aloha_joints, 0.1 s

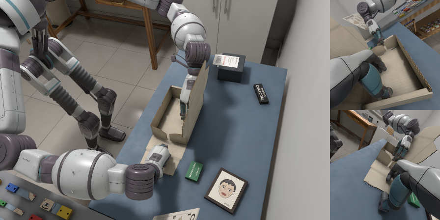R joints 68 50 -37 77 103 -83 -80, 719 -350 3, 0 14 -99, -1 99 14, 25, tips 24 27 133, 25 90 135, 9 54 93. L joints 87 27 -69 90 78 -61 -26, 727 -72 23, 1 -1 -100, -19 98 -1, 65, tips 21 -15 153, 30 -99 155, 6 -101 155. Torso joints 433. Base. Camera 973 -712 881, -31 55 -78, 91 40 -8
[1.510, 0.468, -1.199, 1.570, 1.356, -1.062, -0.448, 0.54, 0.021, -0.015, 0.153, 0.030, -0.099, 0.155, 0.006, -0.101, 0.155, 1.184, 0.865, -0.653, 1.346, 1.796, -1.453, -1.388, 0.21, 0.024, 0.027, 0.133, 0.025, 0.090, 0.135, 0.009, 0.054, 0.093, 0.433, 0.000, 0.000, 0.000]

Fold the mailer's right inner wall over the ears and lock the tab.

[1.486, 0.464, -1.207, 1.547, 1.350, -1.037, -0.473, 0.55, 0.021, -0.018, 0.154, 0.030, -0.105, 0.155, 0.005, -0.101, 0.155, 1.191, 0.856, -0.656, 1.333, 1.794, -1.457, -1.391, 0.22, 0.025, 0.026, 0.134, 0.025, 0.090, 0.135, 0.009, 0.054, 0.093, 0.432, 0.000, 0.000, 0.000]
